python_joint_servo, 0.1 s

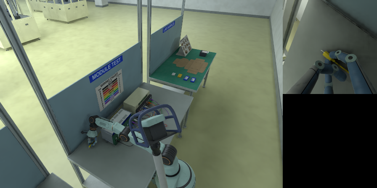R joints -2 66 16 31 90 83, 666 152 15, -8 52 -85, 11 -84 -53, 18, tips 0 28 102, 11 0 143, -11 0 143. Torso joints 130. Base. Camera -235 744 1350, 40 -69 -61, -87 -49 -1
arm.servo_j([-0.031, 1.157, 0.276, 0.543, 1.574, 1.446])
arm.gripper.move(0.018)
arm.move_thumb(0.000, 0.028, 0.102)
arm.move_index(0.011, 0.000, 0.143)
arm.move_middle(-0.011, 0.000, 0.143)
torso.move(0.130)
base.move(0.000, 0.000, 0.000)

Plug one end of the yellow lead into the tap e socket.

arm.servo_j([-0.031, 1.096, 0.347, 0.547, 1.566, 1.442])
arm.gripper.move(0.003)
arm.move_thumb(0.000, 0.029, 0.101)
arm.move_index(-0.006, -0.002, 0.134)
arm.move_middle(0.007, -0.002, 0.134)
